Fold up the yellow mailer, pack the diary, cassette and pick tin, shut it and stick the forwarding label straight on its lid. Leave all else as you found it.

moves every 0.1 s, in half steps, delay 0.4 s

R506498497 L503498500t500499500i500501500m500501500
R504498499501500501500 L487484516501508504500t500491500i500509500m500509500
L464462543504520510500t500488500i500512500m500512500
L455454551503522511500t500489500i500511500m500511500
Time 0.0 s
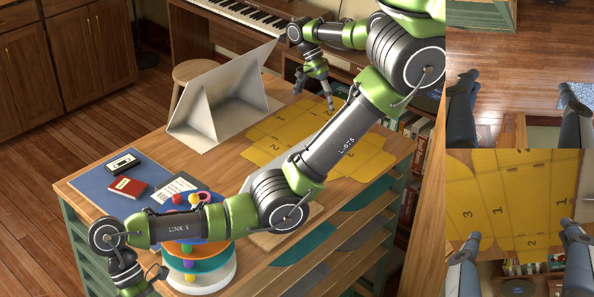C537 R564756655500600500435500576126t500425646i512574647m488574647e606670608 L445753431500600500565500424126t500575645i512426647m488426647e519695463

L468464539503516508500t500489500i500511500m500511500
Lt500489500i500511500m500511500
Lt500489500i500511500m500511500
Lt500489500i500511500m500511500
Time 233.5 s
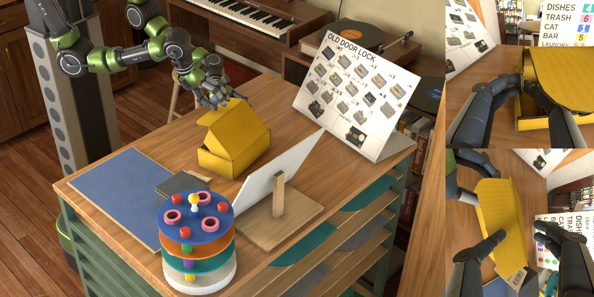C537 R485744632568570479553433449045t500469645i512531647m488531646e374710655 L506766649570532436431506428000t500509644i512494645m488495646e416715747

Lt500488494i500511495m500506497
Rt500497501 Lt500496498i500504499m500502499
Lt500501500i500499500m500499500
Lt500502500i500498500m500498500
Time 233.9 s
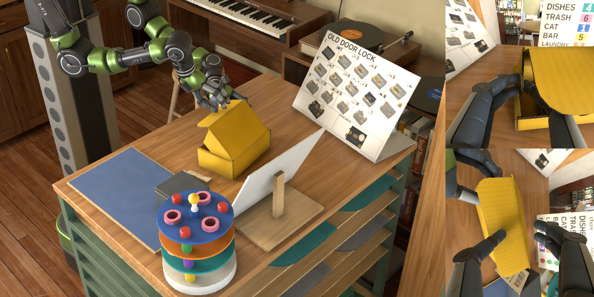C537 R485745632567571479554433448045t500469645i512531647m488531646e374710654 L506766650570532436431506428000t500509644i512494645m488495646e416715747

Lt500503500i500497500m500497500
Rt500498500 Lt500504500i500496500m500496500
Lt500507500i500491500m500490500
Lt500506501i500492501
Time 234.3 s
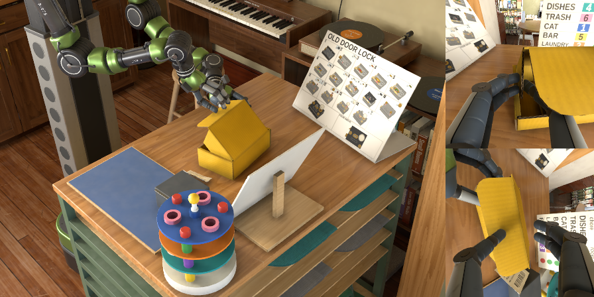C537 R485745632567571479554433448046t500468646i512531647m488531646e375710654 L506767649570533436431506428001t500511645i512491646m488493646e416715747

Lt500505501m500493501
hold
Rt500499500
hold
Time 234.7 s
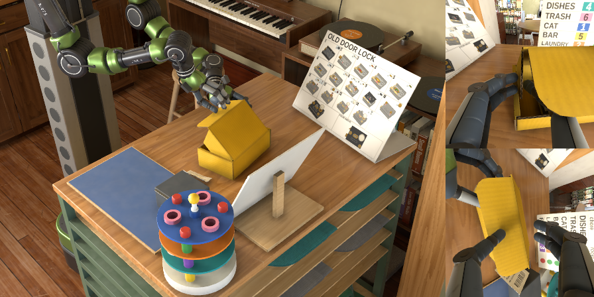C537 R485745632567571479554434448046t500467646i512531647m488531646e374710654 L506767649569533436431507428013t500516645i512486645m488486646e416715747

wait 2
R499498501 L496496501
L482490513
L465484524
L455478537
L457476550
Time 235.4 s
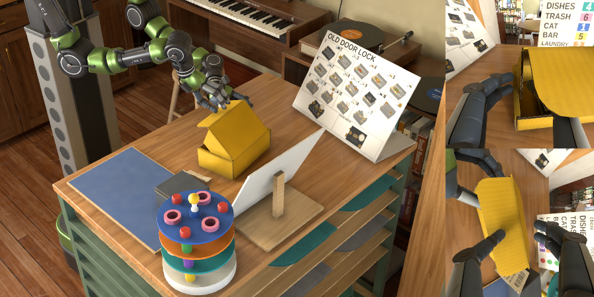C537 R485745632567571479554433448047t500467646i512531647m488531646e374710654 L506766649570533436431507428020t500519646i512482646m488482647e416715747

L478476568
Rt500500499 L505478575499502504500
L540470542503508525500
L565462496509516548500
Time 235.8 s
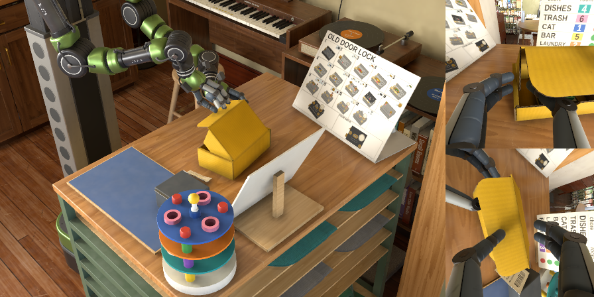C537 R485745632567571479554433448047t500467646i512531647m488531646e374710655 L501764654569533436431507428020t500519646i512482646m488482647e409714752

Rt500500501 L583456458515522568500
R499502499 L591456441518526576500
R496506499501500501500 L593454437519528580500
R496512499 L590454431518526579500
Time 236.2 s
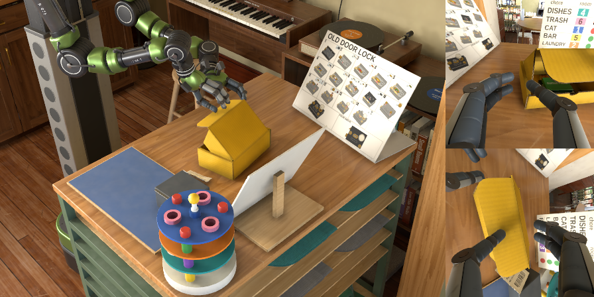C537 R485745632568571479554433448046t500468645i512531647m488531646e375710654 L504759662563540434428500431020t500519646i512482646m488482647e409714751

R493516499503500503500 L568456416521522573500
R491520497503498503500 L540462393522516563500
R491520497503498503500 L503474374523508545500
R491520494501498504500t500498500 L474484363524502529500
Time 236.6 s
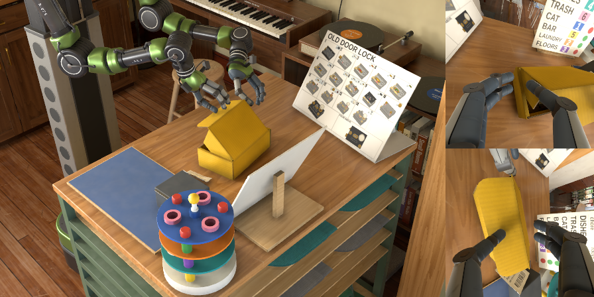C537 R485746632567571479554434448045t500468646i512531647m488531646e374710654 L518754651530567432424473441020t500519646i512482646m488482647e437712737

R491520494501500504500 L453494359524496518500
R493518496503500503500 L446504363521496512500
R494514497t500498500 L446538392517496508500
L453572428511496506500
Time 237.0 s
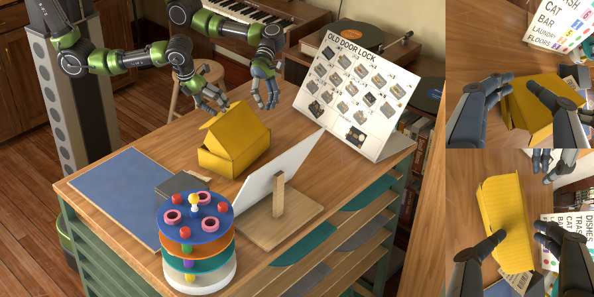C537 R485749632566573481556436447045t500469645i512531647m488531646e374710654 L522750633504580440430459441020t500519646i512482646m488482647e458702722

Rt500498501 L463582466
R500504500 L474572492
R500504500 L483554503
R500506500 L487542507500500500500
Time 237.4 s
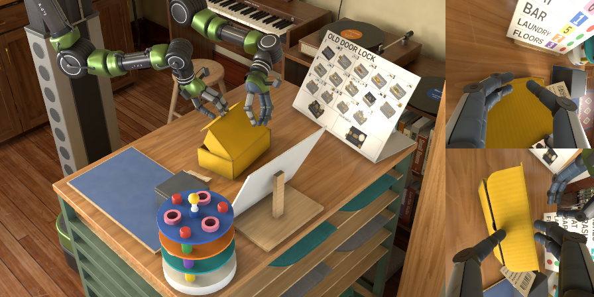C537 R484752631565574482557437446046t500468645i512531647m488531646e374710654 L514755615500586449434461436020t500519646i512482646m488482647e461696709

R504512499500500503500 L492528506
R507518496501500504500t500499500
R513520490503500506500
R517520486504500504500 Lm500497501
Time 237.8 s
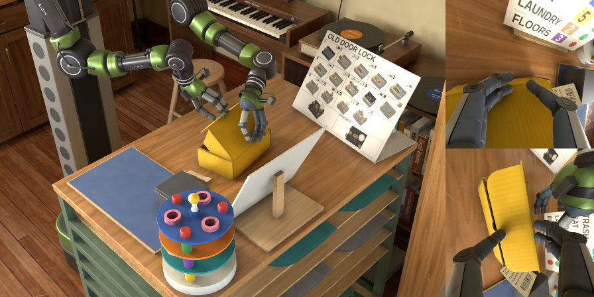C537 R484752631565574482557437446047t500467646i512531647m488531646e374710654 L511765614500586449435461435020t500519646i512482646m488482647e461694707

R520518486504500504500 Lm500496502
R518516484t500501499 Lm500495502
R514512489 Lm500494503
R507510493501500501500 L492506503m500493503
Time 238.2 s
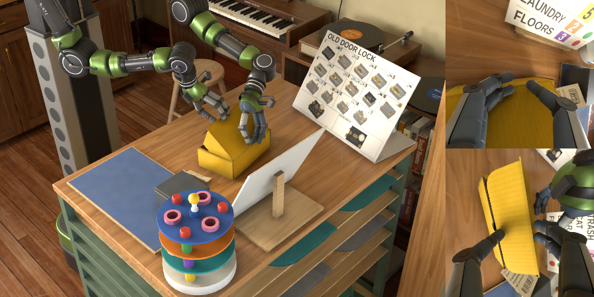C537 R485755630563576483558440446048t500466646i512531647m488531646e378709653 L511766614500586449435462435019t500519646i512482646m488485645e462694707

R501518499503500503500t500502500 L490506504m500492503
R497528500504500507500 Lm500492503
R497536500507500510500 L489508506m500491503
R497536500509500511500
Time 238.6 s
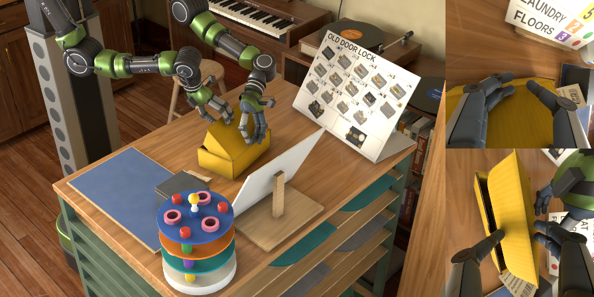C537 R488758628561577484559442445047t500467645i512531647m488531646e381707651 L511766614500586449435462435019t500519646i512482646m488485645e462694707

R497528500 L489510506m500490504
R494518503t500501500i500499500m500499500
R482512513t500505499i500496499m500496499 L489508506m500490504
R469514523501500501500t500507499i500495499m500494499 L487510507m500489504
